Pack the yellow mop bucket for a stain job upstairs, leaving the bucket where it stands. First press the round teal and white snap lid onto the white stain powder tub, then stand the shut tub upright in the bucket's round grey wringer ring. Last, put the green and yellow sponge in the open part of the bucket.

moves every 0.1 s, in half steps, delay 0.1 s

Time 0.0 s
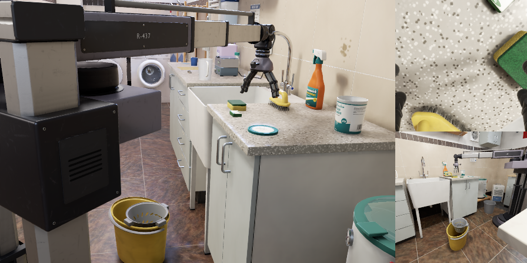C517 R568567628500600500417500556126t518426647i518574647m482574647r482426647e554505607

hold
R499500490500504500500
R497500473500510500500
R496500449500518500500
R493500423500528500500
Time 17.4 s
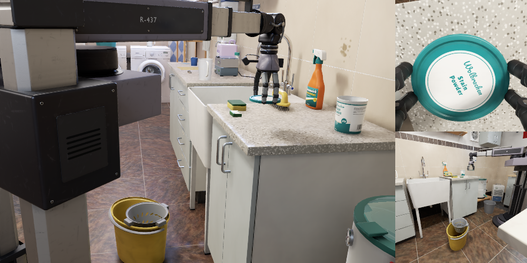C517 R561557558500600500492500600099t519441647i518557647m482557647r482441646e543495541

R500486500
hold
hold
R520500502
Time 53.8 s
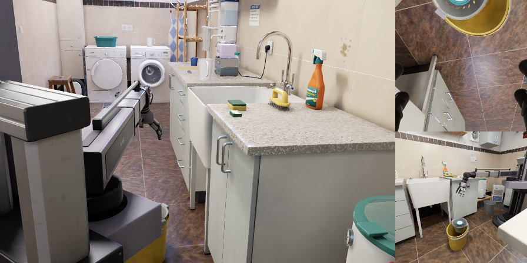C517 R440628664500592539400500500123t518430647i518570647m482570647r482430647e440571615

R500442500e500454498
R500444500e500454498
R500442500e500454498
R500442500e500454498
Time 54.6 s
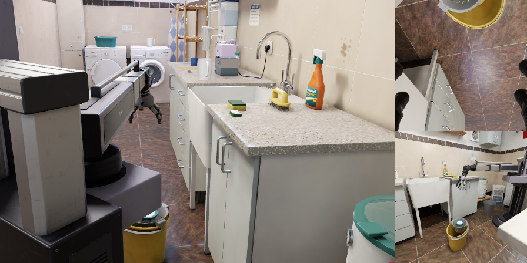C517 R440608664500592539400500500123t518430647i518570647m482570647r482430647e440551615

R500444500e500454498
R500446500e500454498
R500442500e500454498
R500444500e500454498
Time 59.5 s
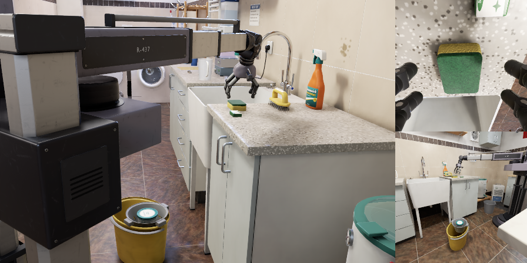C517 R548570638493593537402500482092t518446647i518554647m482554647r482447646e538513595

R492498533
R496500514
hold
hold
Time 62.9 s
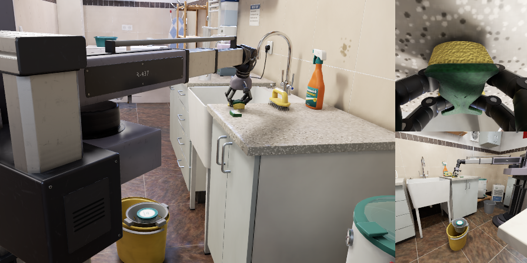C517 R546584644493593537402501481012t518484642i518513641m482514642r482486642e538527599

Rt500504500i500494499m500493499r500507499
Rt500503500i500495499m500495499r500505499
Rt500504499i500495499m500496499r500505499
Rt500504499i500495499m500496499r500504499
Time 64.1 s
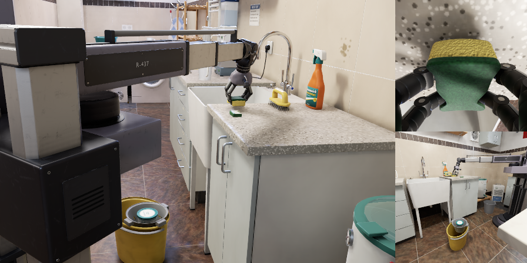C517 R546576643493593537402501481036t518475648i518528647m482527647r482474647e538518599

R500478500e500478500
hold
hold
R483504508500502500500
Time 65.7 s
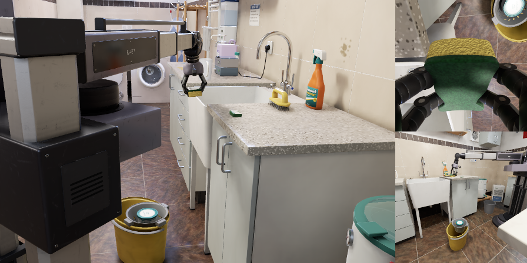C517 R495575665508597523401511490038t518475648i518529648m482527647r482474647e485515627

R394502547493506493500
R396500547493506493500
R394500549491506493500
R394500547491506491500
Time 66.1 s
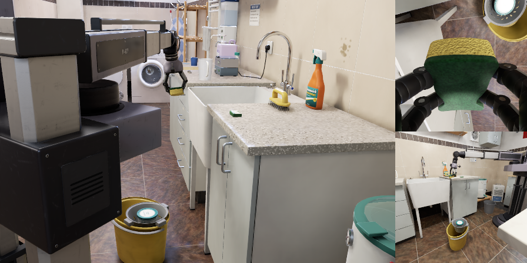C517 R473575675514598517401515494038t518475648i518529648m482527647r482474647e462515640

R394498547493506491500
R394498545493506491500
R394498545493506493500
R392498546493506493500
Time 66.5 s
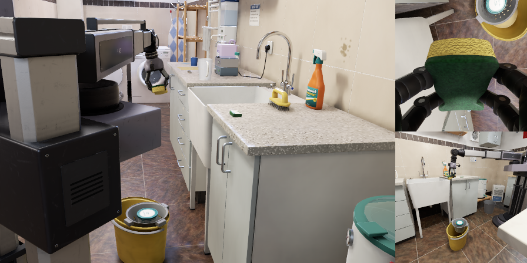C517 R449575685522597509403522497038t518475648i518529648m482527647r482474647e433515656

R394498547493506493500
R394496547493506491500
R403496543493504491500
R424496534495504493500
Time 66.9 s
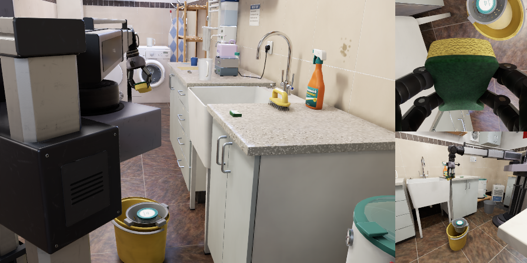C517 R427574694528596504404528500038t518475648i518529648m482527647r482474647e411515669

R451498521496502498500
R477498509
R492500503500500500500
hold
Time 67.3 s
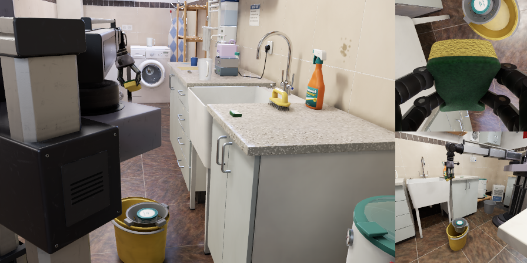C517 R418574698530595501405530501038t518475648i518529648m482527647r482474647e404515673

hold
hold
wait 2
R500508500e500508502
R500518500e500518502
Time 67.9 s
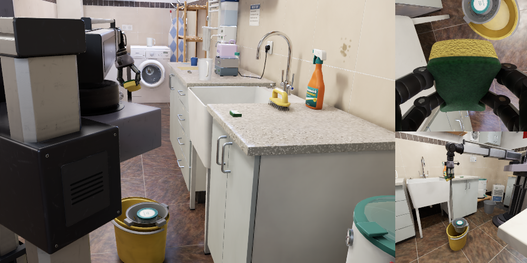C517 R418574698530595501405530501038t518475648i518529648m482527647r482474647e404515673

R500528500e500528502
R500536500e500536502
R500546500e502542502
R500554500e504546502
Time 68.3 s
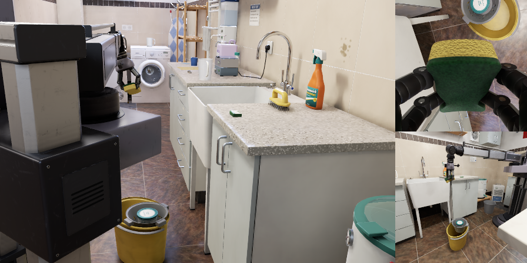C517 R418579698530595501405530501038t518475648i518529648m482527647r482474647e404520673

R500560500e506548503
R500558500e504546502
R500558500e502546502
R500558500e500546502
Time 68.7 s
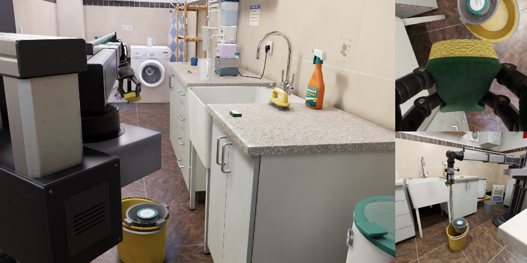C517 R418591698529596501404529501038t518475648i518529648m482527647r482474647e405533673

R500556500e500546502
R500556500e500546502
R500556500e500546502
R500560500e502546502
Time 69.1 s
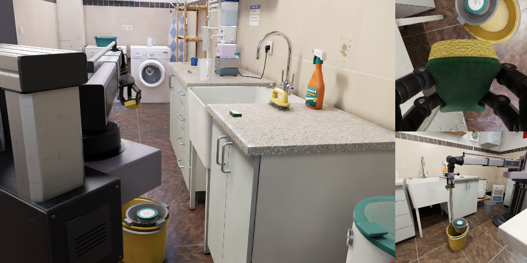C517 R418600698529596501404529501038t518475648i518529648m482527647r482474647e404543673

R500560500e502546502
R500558500e500546502
R500556500e500546502
R500556500e498546502
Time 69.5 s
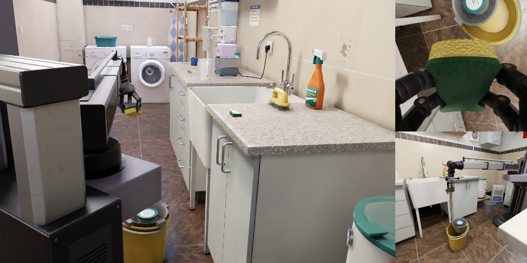C517 R418609698529596501404529501038t518475648i518529648m482527647r482474647e405550673

R500558500e500546502
R500558500e500546502
R500556500e500546502
R500558500e500546502
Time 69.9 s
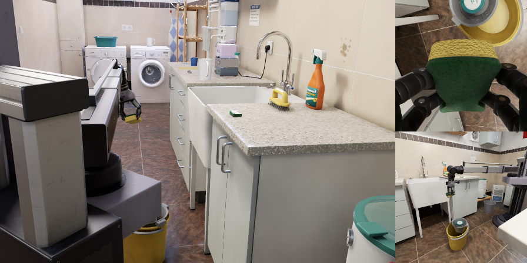C517 R418621698529596501404529501038t518475648i518529648m482527647r482474647e405563673

R500556500e500546502
R500556500e500546502
R500554500e498546504
R500546500e494546503
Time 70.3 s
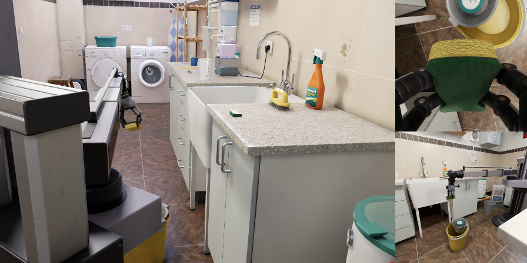C517 R418629698529596501404529501038t518475648i518529648m482527647r482474647e405570673

R500536500e494538503
R500522500e496524504
R500508500e500508504
hold
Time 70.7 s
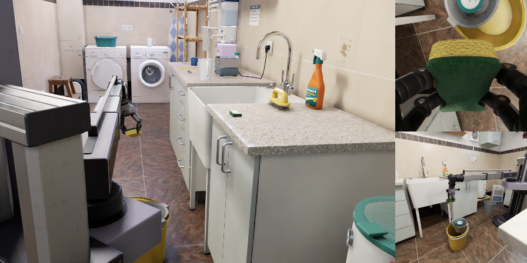C517 R418637698530595501405530501038t518475648i518529648m482527647r482474647e404578673

hold
hold
hold
R500508500e500508502
R500518500e500518502
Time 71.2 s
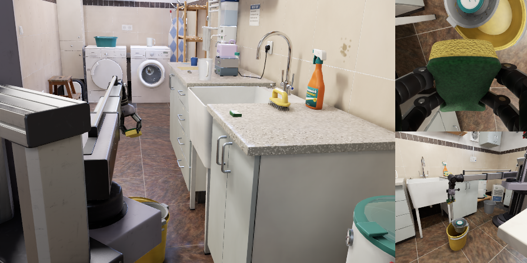C517 R418637698530595501405530501038t518475648i518529648m482527647r482474647e404579673

R500528500e500528502
R500536500e500536502
R500546500e502542502
R500556502e504546502
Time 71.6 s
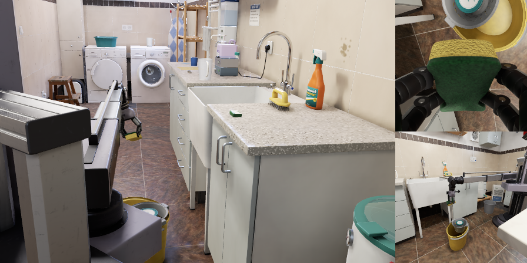C517 R418645698530595501405530501038t518475648i518529648m482527647r482474647e404586673

R500560502e506546503
R500560500e504546502
R500560500e502546500
R500558500e500546502
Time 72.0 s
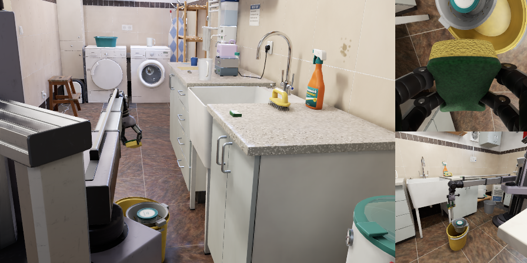C517 R418654698529596501404529501038t518475648i518529648m482527647r482474647e405593673

R500558500e498546502
R500556500e498546502
R500556500e498546502
R500556500e500546502
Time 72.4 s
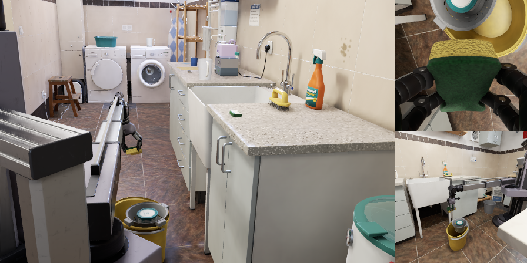C517 R418665698529596501404529501038t518475648i518529648m482527647r482474647e405606673

R500560500e500546502
R500558500e500546502
R500558500e500546502
R500556500e498546502
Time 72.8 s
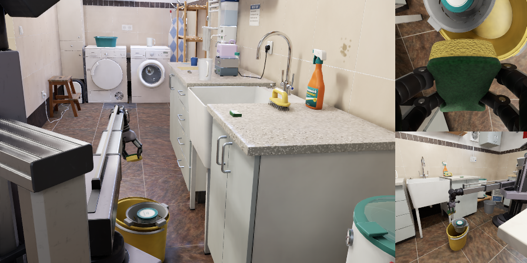C517 R418675698529596501404529501038t518475648i518529648m482527647r482474647e405616673

R500558500e500546502
R500558500e500546502
R500556500e500546502
R500558500e500546502
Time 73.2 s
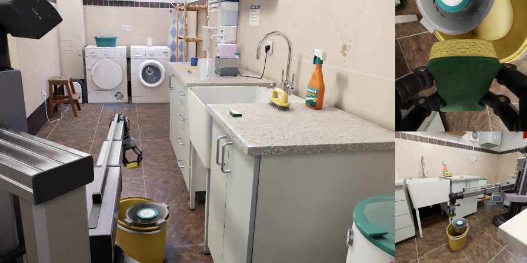C517 R418684698529596501404529501038t518475648i518529648m482527647r482474647e405624673

R500556500e500546502
R500556500e500546502
R500554500e498546502
R500546500e494546501
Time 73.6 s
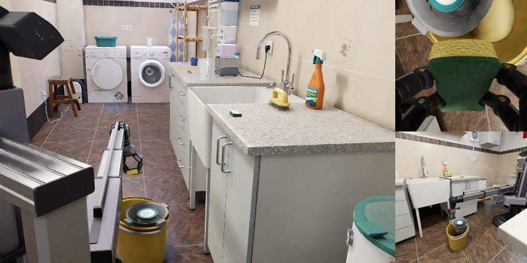C517 R418694698529596501404529501038t518475648i518529648m482527647r482474647e405634673

R500536500e494538501
R500522500e496522502
hold
hold
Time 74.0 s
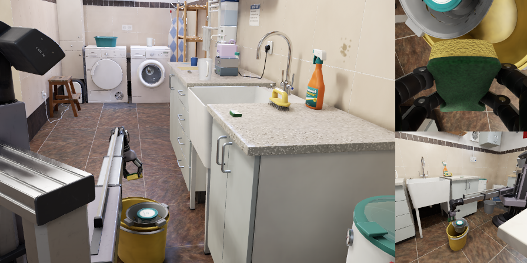C517 R418700698530595501405530501038t518475648i518529648m482527647r482474647e404642673

hold
R494500497498496500500
R492500497498492500500
hold
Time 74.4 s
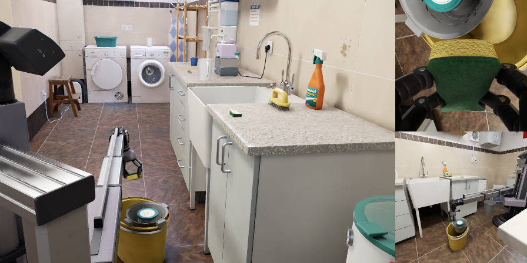C517 R418700698530595501405530499038t518475648i518529648m482527647r482474647e404641673

R498500500
hold
hold
hold
R500504500
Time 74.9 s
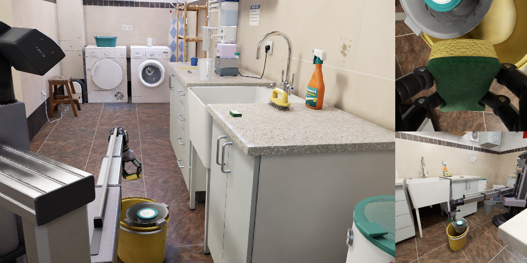C517 R417700698530595501405530497038t518475648i518529648m482527647r482474647e403641673

R500512500e500512500
R500520500e500520500
R500528500e500528500
R500536500e500536500
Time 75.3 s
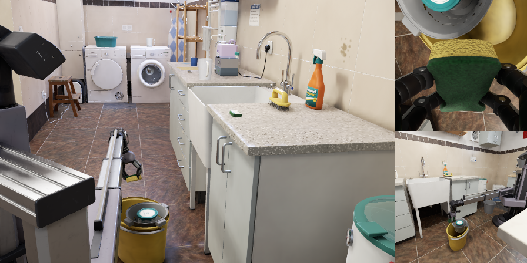C517 R417704698530595501405530497038t518475648i518529648m482527647r482474647e403645673

R500544500e500542500
R500550500e502546500
R500556500e504546500
R500560500e506546501
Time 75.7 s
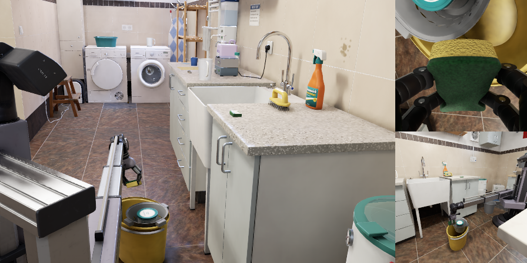C517 R417712698530595501405530497038t518475648i518529648m482527647r482474647e403652673

R500560500e504546500
R500558500e500546500
R500558500e500546500
R500556500e500546502
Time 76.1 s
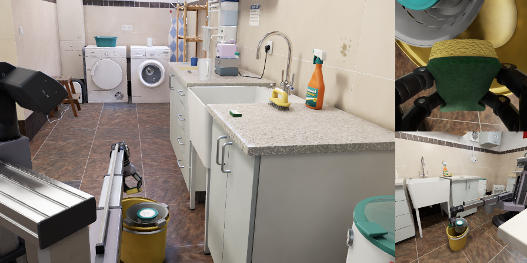C517 R417723698529596501404529497038t518475648i518529648m482527647r482474647e403664673

R500556500e500546502
R500556500e500546502
R500556500e500546502
R500556500e500546502
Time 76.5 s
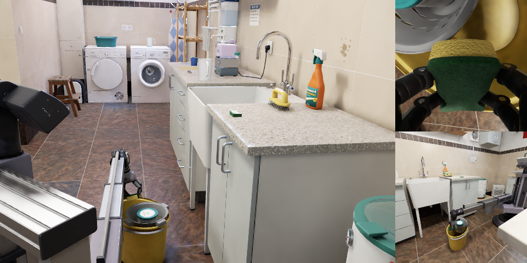C517 R417732698529596501404529497038t518475648i518529648m482527647r482474647e403672673

R500556500e500546500
R500558500e500546502
R500558500e502546502
R500558500e500546502
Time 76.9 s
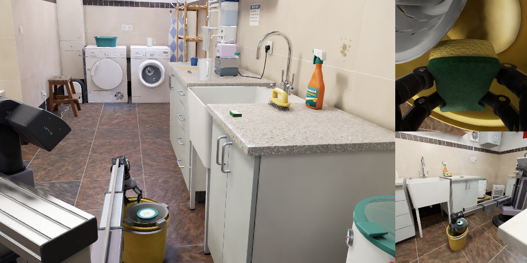C517 R417743698529596501404529497038t518475648i518529648m482527647r482474647e403684673

R500558500e500546502
R500556500e500546502
R500556500e500546502
R500558500e500546502
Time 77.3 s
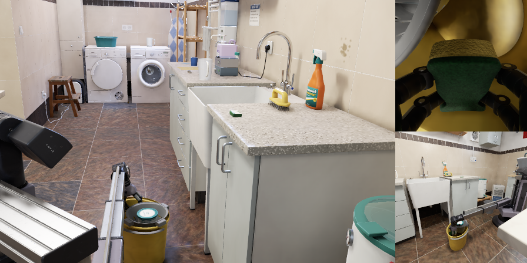C517 R417753698529596501404529497038t518475648i518529648m482527647r482474647e403694673

R500556500e500546502
R500558500e500546502
R500556500e500546502
R500556500e500546502
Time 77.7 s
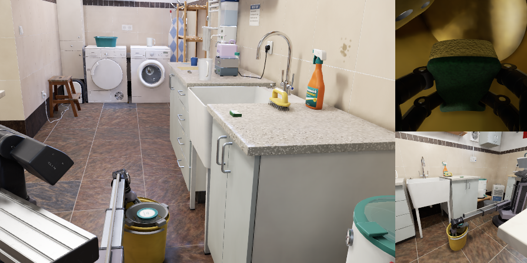C517 R417762698529596501404529497038t518475648i518529648m482527647r482474647e403702673

R500556500e500546502
R500556500e500546502
R500556500e500546502
R500552500e498546502
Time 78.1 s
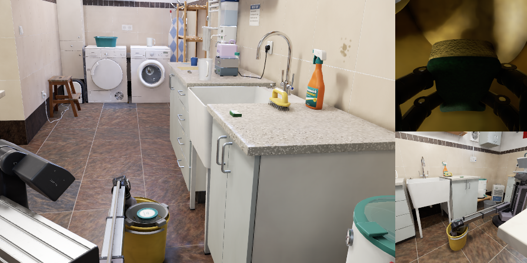C517 R417773698529596501404529497038t518475648i518529648m482527647r482474647e403714673

R500544500e494546501
R500534500e496536502
R500522500e498524502
R500512500e500512502
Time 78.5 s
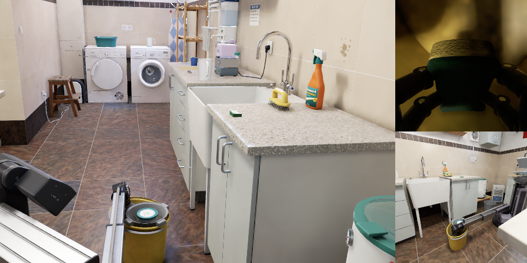C517 R417780698530595501405530497038t518475648i518529648m482527647r482474647e403721673

hold
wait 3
R502500498t500504499i500493498m500494499r500505499
R505500494t500498499i500499499m500500499r500498500
Rt500489499i500508499m500509499r500489500
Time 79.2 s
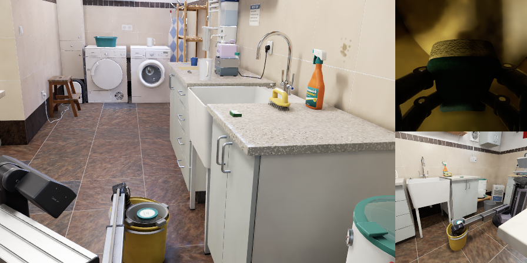C517 R417781698530595501405530498039t518474648i518529648m482528648r482473647e403723672

R502500498t500486499i500512499m500513499r500486499
Rt500489499i500510499m500511499r500489499
Rt500492499i500507499m500507499r500493499
Rt500498500i500502500m500503500r500497500
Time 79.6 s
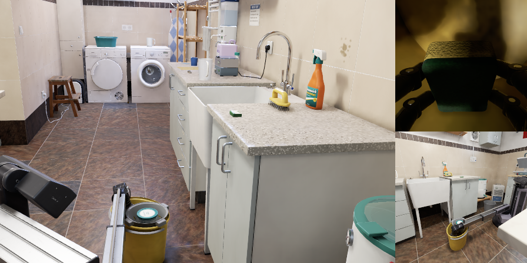C517 R418781697530595501405530497064t518460647i518540647m482540647r482460647e403723672

Rm500500501r500499500
Ri500499500m500499500r500501500
Rt500501500r500501500
Rt500503500i500498500m500498500r500503500
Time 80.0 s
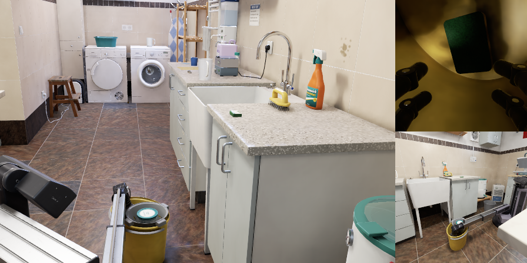C517 R418781697530595501405530497068t518458647i518542647m482542647r482458647e403723672

Rt500508500i500492500m500493500r500508500
Rt500512500i500488500m500488500r500512500
Rt500511500i500488500m500488500r500512500
Rt500509498i500487497m500487497r500513497
Rt500502500i500498500m500499500r500501500
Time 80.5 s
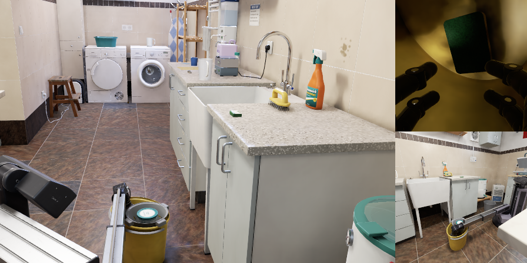C517 R418781697530595501405530497046t518469647i518532647m482532647r482468647e403723672

Rt500506499i500491499m500492499r500508499
R498500504t500499501i500502501m500502501r500498501
R495500506
Rm500503501
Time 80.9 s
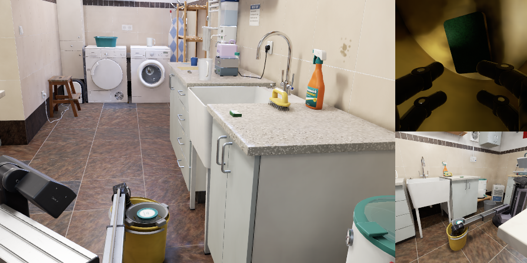C517 R418781698530595501405530497035t518474646i518525646m482526646r482475646e403723673

hold
R500500500
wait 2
R500496500
R500488500e498488502
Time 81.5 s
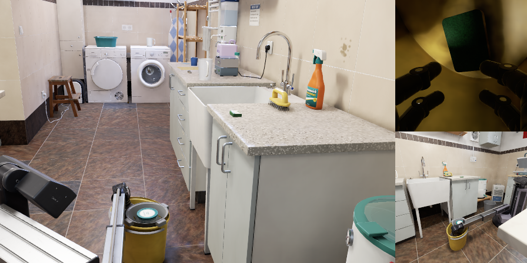C517 R417781698530595501405530497040t518472647i518528646m482528647r482472646e403722673

R500478500e498478502
R500468500e498470502
R500460500e500460502
R500452500e498456502
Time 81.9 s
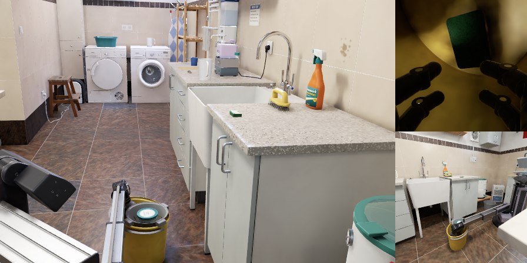C517 R417775698530595501405530497040t518472647i518528646m482528647r482472646e403716673

R500446500e496454502
R500438500e492452501
R500442500e494454501
R500444500e498454502
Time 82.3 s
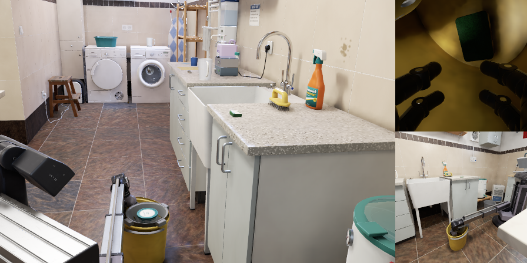C517 R417766698532595501405532497040t518472647i518528646m482528647r482472646e402709673

R500442500e498454502
R500442500e498454502
R500442500e498454502
R500444500e500454502
